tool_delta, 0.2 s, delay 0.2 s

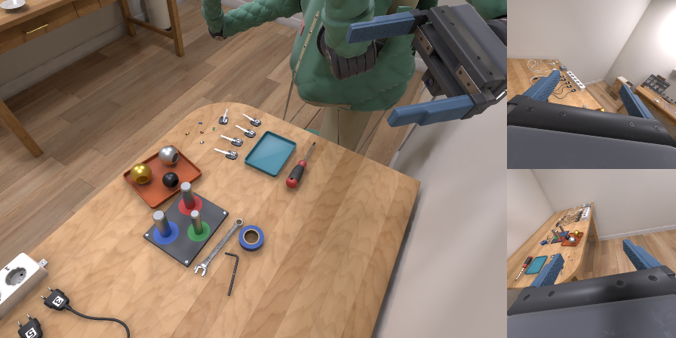R -214 420 1040, -38 24 -89, -92 3 40, 110. L 141 179 273, -98 10 -20, -21 -17 96, 110. Camera 694, 3 79 61, 100 -4 0

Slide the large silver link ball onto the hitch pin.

R500500501 L444504557510499468500
